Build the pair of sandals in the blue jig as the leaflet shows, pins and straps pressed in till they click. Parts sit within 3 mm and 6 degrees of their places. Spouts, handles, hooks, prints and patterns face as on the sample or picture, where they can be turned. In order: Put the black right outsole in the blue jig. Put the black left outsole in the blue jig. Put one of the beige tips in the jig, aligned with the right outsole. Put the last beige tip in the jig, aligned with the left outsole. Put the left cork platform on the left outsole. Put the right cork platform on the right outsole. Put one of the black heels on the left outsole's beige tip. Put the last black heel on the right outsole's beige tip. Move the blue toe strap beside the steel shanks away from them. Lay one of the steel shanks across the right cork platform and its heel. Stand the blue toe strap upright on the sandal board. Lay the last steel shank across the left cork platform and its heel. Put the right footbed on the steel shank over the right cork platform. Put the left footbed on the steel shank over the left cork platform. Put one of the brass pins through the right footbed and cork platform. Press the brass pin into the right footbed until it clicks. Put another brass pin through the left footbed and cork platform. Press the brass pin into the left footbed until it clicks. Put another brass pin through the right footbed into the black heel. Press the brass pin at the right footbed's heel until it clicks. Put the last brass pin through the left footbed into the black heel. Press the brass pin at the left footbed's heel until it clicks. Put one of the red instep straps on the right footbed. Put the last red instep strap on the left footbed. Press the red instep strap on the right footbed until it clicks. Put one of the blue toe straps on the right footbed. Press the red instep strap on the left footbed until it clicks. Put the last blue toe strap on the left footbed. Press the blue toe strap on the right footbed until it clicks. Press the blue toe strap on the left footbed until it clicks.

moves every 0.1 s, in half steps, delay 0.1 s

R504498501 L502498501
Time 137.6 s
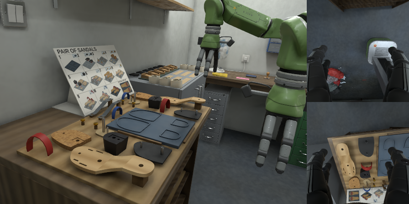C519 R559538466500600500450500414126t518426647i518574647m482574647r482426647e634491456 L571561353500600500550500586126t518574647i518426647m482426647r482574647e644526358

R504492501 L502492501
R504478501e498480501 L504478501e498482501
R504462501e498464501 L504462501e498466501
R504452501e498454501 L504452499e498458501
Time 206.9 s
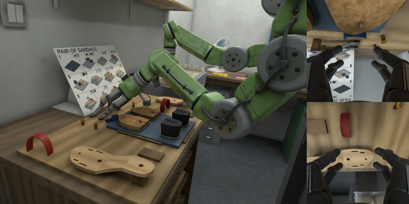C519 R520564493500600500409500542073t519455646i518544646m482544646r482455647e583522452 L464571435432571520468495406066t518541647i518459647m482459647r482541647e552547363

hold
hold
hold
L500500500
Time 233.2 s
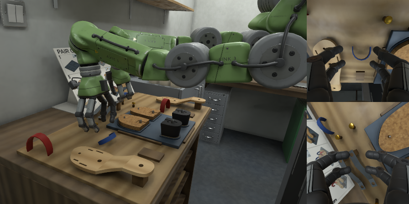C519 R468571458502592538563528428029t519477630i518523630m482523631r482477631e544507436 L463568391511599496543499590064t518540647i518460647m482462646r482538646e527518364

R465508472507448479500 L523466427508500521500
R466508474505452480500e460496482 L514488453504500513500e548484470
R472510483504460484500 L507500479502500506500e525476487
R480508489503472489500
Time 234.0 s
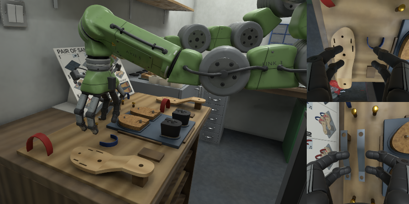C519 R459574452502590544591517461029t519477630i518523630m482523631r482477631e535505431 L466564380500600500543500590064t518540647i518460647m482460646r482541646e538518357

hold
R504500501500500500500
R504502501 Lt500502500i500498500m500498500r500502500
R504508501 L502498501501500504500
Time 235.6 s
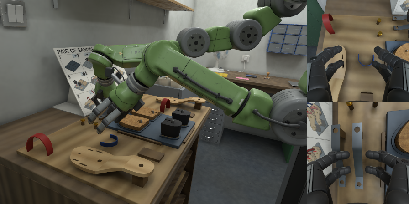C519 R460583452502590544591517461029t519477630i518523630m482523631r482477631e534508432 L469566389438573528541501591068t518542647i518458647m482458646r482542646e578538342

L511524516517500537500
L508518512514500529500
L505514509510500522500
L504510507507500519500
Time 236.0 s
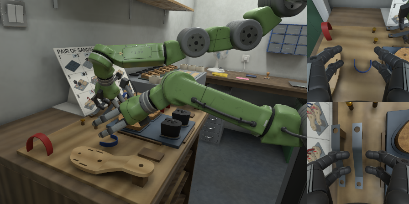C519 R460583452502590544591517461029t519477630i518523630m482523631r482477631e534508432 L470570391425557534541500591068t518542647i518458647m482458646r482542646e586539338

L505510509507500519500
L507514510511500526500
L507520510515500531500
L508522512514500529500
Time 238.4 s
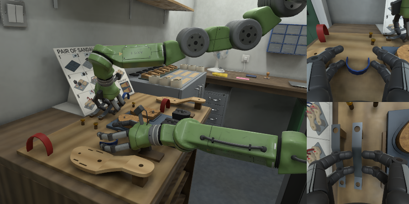C519 R460583452502590544591517461015t519484631i518515631m482515631r482485631e533508432 L470582395412526539540500592060t518538647i518462647m482462646r482538646e590546332

Rt500500499i500498499m500498498r500503498 Lt500495500i500505500r500495500
Rt500502497i500496497m500495497r500506496 Lt500496499i500505499m500505500r500495500
Rt500504496i500493495m500491496r500510495 Lt500494499i500509499m500510499r500490499
Rt500505497 Lt500492498i500512497m500514497r500486497
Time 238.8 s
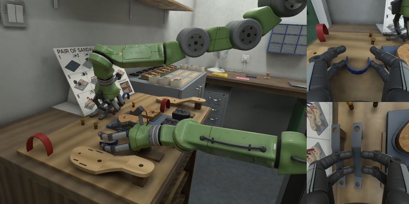C519 R460583452502590544591517461013t519484631i518512630m482514630r482485631e533508432 L471582395412526539540500592048t518532646i518468646m482465646r482535647e590546332

R504496499i500494497m500493497 Lt500501500i500498500m500502500r500498500
R508490500499504502500t500505497i500495499m500494498r500511494 Lm500502500r500498500
R524470495495516504500m500495499 Li500492502r500497500
R545446491491532505500 Lm500503500
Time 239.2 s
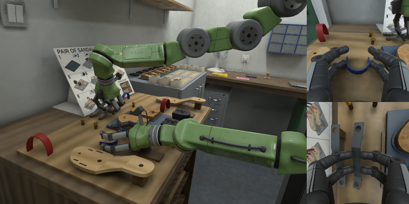C519 R460583452502590543590517460012t519484631i518511628m482512629r482485632e534509432 L471582395412526539540500591044t518530646i518471646m482465647r482535647e590546332

R577438487487556506500 Lm500504500r500496500
R605444481485578506500 Lr500495500
R620464477486592502500 Lm500505500
R624486476489596497500
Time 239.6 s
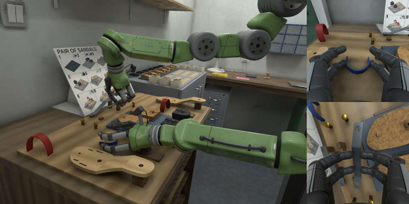C519 R478570448513594531562516423012t519484631i518512629m482512630r482485632e548512435 L471582395412526539540500591049t518532646i518467647m482465647r482534647e590546332

R624498476493598491500e559496517 Lm500506499r500495499
R622500476499598488500e560480514 Lr500494499e498498501
R616500478503594482500e558474513 Lm500507499e498502501
R607504480505584480500e551480513 Le500506500
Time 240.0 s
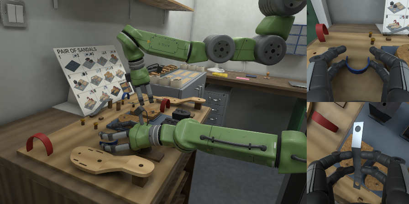C519 R504570443532594511499512401012t519484631i518512629m482512630r482485632e563511438 L471582395412526539540500591049t518532646i518467647m482466647r482534647e590546332

R579514484504560484500e538494508 Lm500507499r500493499
R551522490503538487500i500496499r500512493e522504504
R526518495502520491500e507506502 Lm500508499r500492499
hold
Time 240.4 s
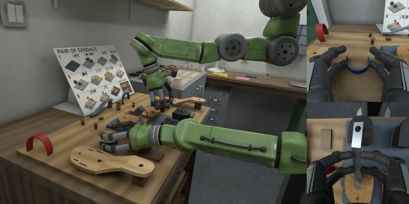C519 R519573440543590498462516409012t519484631i518512629m482512630r482485632e568511439 L471582395412526539540500591049t518532646i518467647m482466647r482534647e590547332

hold
Lr500492498
Lm500509498r500491498
hold
Lr500491498
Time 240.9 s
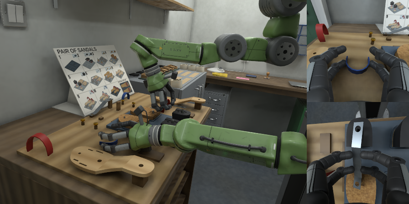C519 R519573440544590498461517409012t519484631i518512630m482512630r482485632e568511439 L471582395412526539540500592049t518532646i518467647m482466647r482534647e590547332

R502500499 Lm500510498
R502500499502498499500 L502496499r500490498
R502500499506496498500 L502486499499500498500
R501502498510494497500 L499476498498498492500
R501506496515490496500 L498480501493498483500r500489498
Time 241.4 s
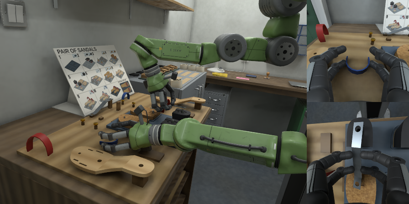C519 R519574440545589501463520409012t519484631i518512630m482512630r482485632e568511438 L471580395412527539540500592049t518532646i518467647m482466647r482534647e590545332

R503508495519488495500t500506496i500496499m500495499r500512492 L495488505489500474500m500511498
R503506495519488495500 L494494508485502467500
R501506498515492496500 L494494508481502464500
R502506499508496498500 L494494508481502462500r500488498
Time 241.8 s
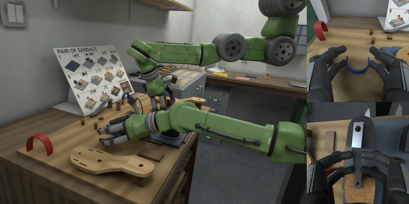C519 R519575439547587515471531410012t519484630i518512630m482513631r482485631e566510435 L469579396418544536540500592049t518532646i518467647m482466647r482534647e587544334

R502508501 L491494507481500462500m500512498
R502512501 L493494506480500460500
R502514501500500500500 L493496506480500460500
R502510499 L494496508480500460500r500487498
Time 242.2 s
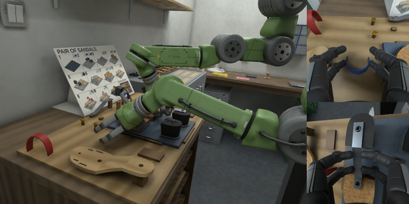C519 R519577440548586519473535410012t519485630i518513630m482513631r482485631e565512434 L468579397434569529541501591049t518532646i518467647m482466647r482534647e576544341

R502508499 L491496507482500459500m500513498
L491496507482500459500
L491496507482500459500r500487498
L492496508480500460500
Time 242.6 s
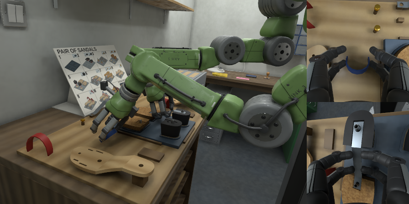C519 R519579440548586519473535410012t519484630i518512630m482513631r482485631e565513434 L466579398457588519541501591049t518532646i518467647m482466647r482534647e559541351

L492496508480500460500r500486498
L492498508482500459500m500514498
L491498507483500461500m500514497
L491498507483500461500r500486497
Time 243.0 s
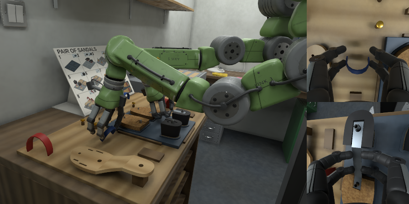C519 R519579440548586519473535410012t519484630i518513630m482513630r482485631e565513434 L465579399484599506542501591049t518532646i518467647m482466647r482534647e541534360

L492500508483500461500
L492498508483500463500m500515497r500485497
L493498506485502469500
L497498503490502478500
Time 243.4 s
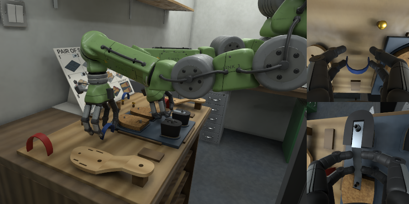C519 R519579440548586519473535410012t519484630i518512630m482513630r482485631e565513434 L463579401515599493543500591049t518532646i518467647m482466647r482534647e521520371

L501500502494500487500
hold
Lm500515496r500484496
L502498499500500500500m500516496
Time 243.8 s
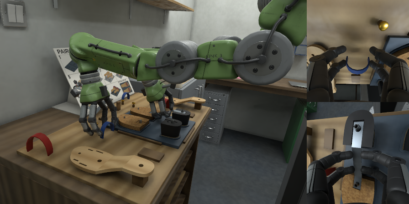C519 R519579440548586519473535410012t519484630i518512630m482513630r482485631e565513434 L463579401523597489543500590049t518532646i518467647m482466647r482534647e517517372

L502498499
hold
hold
Lr500484496
Rt500503498i500498500m500497499r500506496 L502502499m500517496
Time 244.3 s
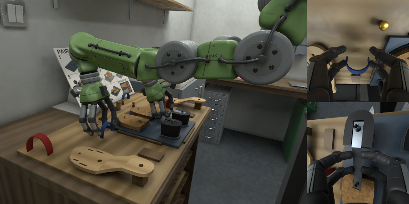C519 R519579440548586519473535410012t519484630i518513630m482513630r482485631e565513434 L463579401524597489543500590049t518532646i518467647m482466647r482533647e517517372

R504498501t500499500i500499500m500499500r500501500 L502506499499500502500
Ri500501500m500501500r500499500 L502514501r500483496
Rt500498500i500502500m500502500r500498500 L504520501499500502500
Rt500499500i500501500m500501500r500500499 L504518499499500504500
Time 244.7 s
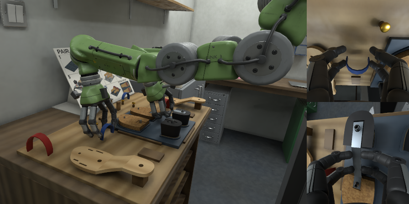C519 R519579440548586519473535410014t519483630i518513630m482514631r482484632e565513434 L463581401523597488543501590049t518532646i518467647m482467646r482533647e517518373

R504498499t500499500i500501500m500501500r500499500 L504514499
R504492499t500494500i500507500m500508500r500493500 L504508501m500518496
R502484499t500488501i500513500m500513500r500488499 L502504499
R499478504t500485503i500518503m500518502r500484501 L502500499r500482496
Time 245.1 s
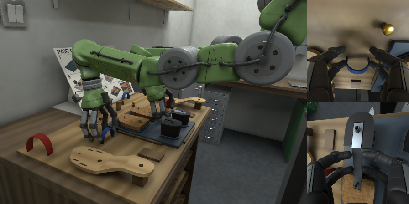C519 R519577439548586519473535410026t519477631i518519630m482520631r482479631e565512434 L463584401521597488543502590049t518532646i518467647m482467646r482533647e518521372

R494474514501500502500t500485508i500520510m500519509r500482509
R484470540498500507500t500485514i500516515m500516514r500485514
R474468572495502512500t500483512i500520513m500519513r500481513
R476472598495502518500t500482508i500519508m500518508r500482508
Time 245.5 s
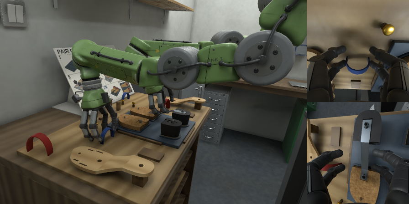C519 R516572445545588518472533410063t519460642i518539642m482540641r482460642e565509436 L463584401521597488543502590049t518532646i518467647m482467646r482533647e518521372

R484478613494502522500t500486503i500515503m500515503r500485503 Lm500519496
R504486611494502524500 Lr500481495
R525492605494504524500e547520535
R541496594492504525500m500501500e558528527
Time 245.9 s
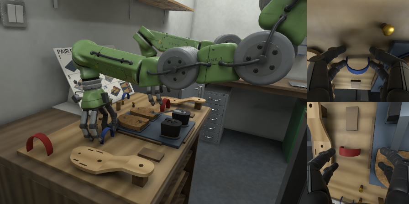C519 R514568471529595511464521409097t519444647i518556647m482557647r482444647e572512446 L463584401521597488543502590049t518532646i518467647m482467646r482533646e518521372

R552498589492504525500e562540520 Le495480504
R560502587492502523500e558546515
R563506584494502522500 Lm500520496e497484503
R559514577493502521500 Lr500481495
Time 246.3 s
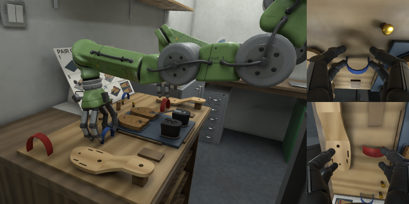C519 R525569489511599504459508409097t519443647i518557647m482557647r482443647e585520449 L463584401521597488543502590049t518532646i518467647m482466647r482533646e518518372

R546514568495504518500
R533520551496502514500
R518522528498502509500 Lr500480496
R509520510 Lm500521496
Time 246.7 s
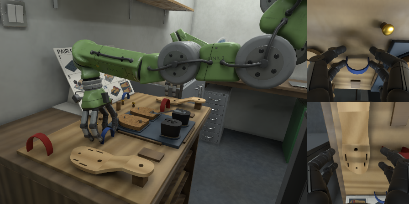C519 R532573500501600500458500409097t519443647i518557647m482557647r482443647e589524451 L463584401521597488543502590049t518532646i518467647m482466647r482533646e518518372

R504516501
R502510499
Lm500521495r500480495
Lr500479495
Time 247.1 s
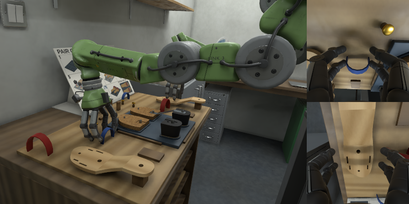C519 R532576501500600500457500410097t519443647i518557647m482557647r482443647e590526451 L463584401521597488543502590049t518532646i518467647m482467647r482534647e518518372

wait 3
Lm500521495
R501500496
hold
Lr500478495
Lr500478494
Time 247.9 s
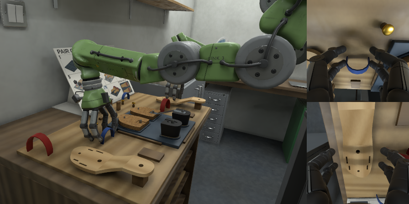C519 R532576501500600500457500410097t519443647i518557647m482557647r482443647e590526451 L463584401521597488543502590049t518532646i518467647m482467647r482533647e518518372

Lm500522494
Lt500503500i500497500m500519495r500481495
Lt500509501i500492500m500512497r500487497
Lt500510500i500490500m500509497r500491497
Lm500507497r500492497
Lt500506500m500506498r500494498
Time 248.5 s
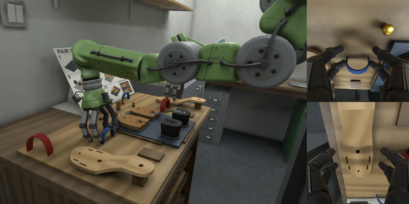C519 R532576501500600500457500410097t519443647i518557647m482557647r482443647e590526451 L463584401521597488543502590067t518541646i518459647m482466646r482534646e518518372

Lt500502500m500504499r500496499
Lm500503500r500497500
Lm500501500r500499500
Lm500499500r500501500
Lm500498500r500502500
Lm500497500r500503500
Lm500495501r500505501
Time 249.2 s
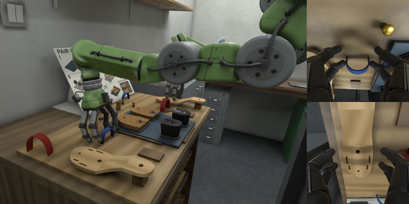C519 R532576501500600500457500410097t519443647i518557647m482557647r482443647e590526451 L463584401521597488543502590070t518543646i518457647m482464646r482536646e518518372

Lm500494501r500506501
Lm500495501r500505501
hold
Lr500502500
hold
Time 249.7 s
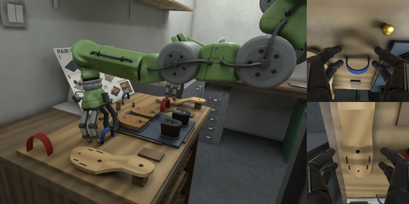C519 R532576501500600500457500410097t519443647i518557647m482557647r482443647e590526451 L463584401521597488543502590070t518543646i518457647m482458647r482542647e518518372

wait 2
L502494499
L502484499
L502472499500498500500
L502446501500496500500
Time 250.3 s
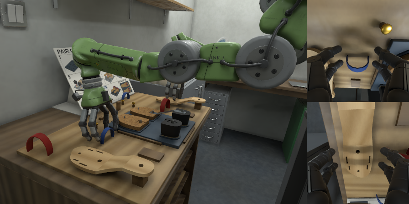C519 R532576501500600500457500410097t519443647i518557647m482557647r482443647e590526451 L463582401521597488543502590070t518543646i518457647m482458647r482543647e518517372

L500422506501492502500
L494408529501474504500
L488410553502454508500
L481426582505432509500
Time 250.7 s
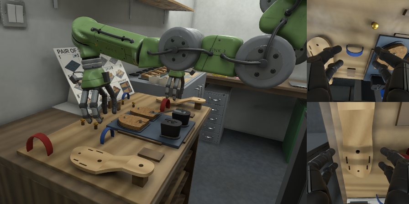C519 R532576501500600500457500410097t519443647i518557647m482557647r482443647e590526451 L462566406520598492530502595070t518543646i518457647m482458647r482543647e518510373

L476448600508414508500
L473472609510406506500
L475490611511404503500
L475498611514404498500
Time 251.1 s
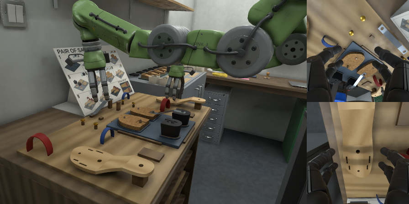C519 R532576501500600500457500410097t519443647i518557647m482557647r482443647e590526451 L455557430514599509461497592070t518543646i518457647m482458647r482543647e510511383

Re499498502 L476498608517406495500e481504536
L478498598517414493500
L482500584514428492500
R501498498 L488500553511452495500
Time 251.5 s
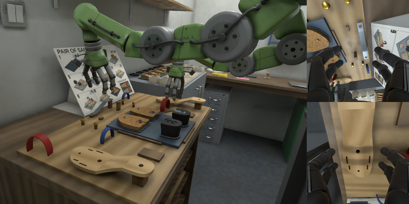C519 R532576501500600500457500410097t519443647i518557647m482557647r482443647e590526451 L450557452509596526415494552070t518543646i518457647m482458647r482543647e506509390

L495500526508474498500
L498500509
hold
hold
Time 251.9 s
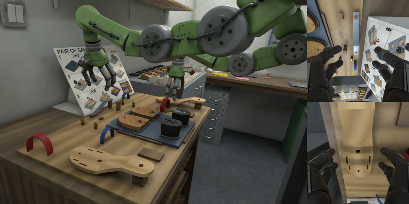C519 R532576501500600500457500410097t519443647i518557647m482557647r482443647e590526451 L449557456507595530409493542070t518543646i518457647m482458647r482543647e506509391

hold
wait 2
L501500496
hold
hold
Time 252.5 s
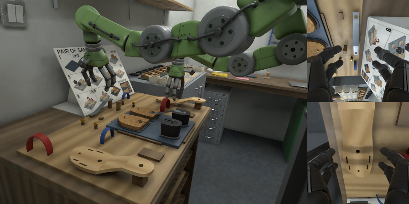C519 R532576501500600500457500410097t519443647i518557647m482557647r482443647e590526451 L449557456507595530409493542070t518543646i518457647m482458647r482543647e506510391

hold
L503500497
R501496498 L501508498
Re497506503 L501518498e498518501
Re495512504 L501524498e498528501
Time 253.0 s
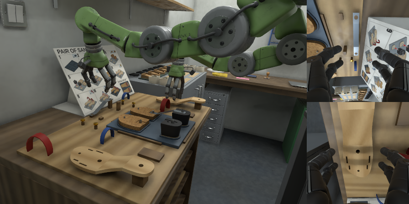C519 R532576501500600500457500410097t519443647i518557647m482557647r482443647e590526451 L449559456506595530409493542070t518543646i518457647m482458647r482543647e506511391

R501500498e495514504 L501522498e498526501
Re495508504 L501514498e498514501
hold
hold
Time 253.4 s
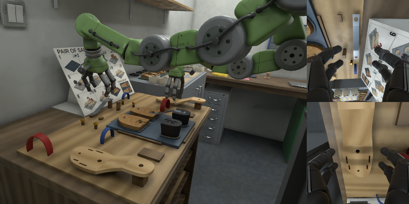C519 R532576501500600500457500410097t519443647i518557647m482557647r482443647e590528451 L449563455507595530409493542070t518543646i518457647m482458647r482543647e506515391

hold
R502500499
hold
Lm500499500
Lt500505502i500494501m500494501r500505501
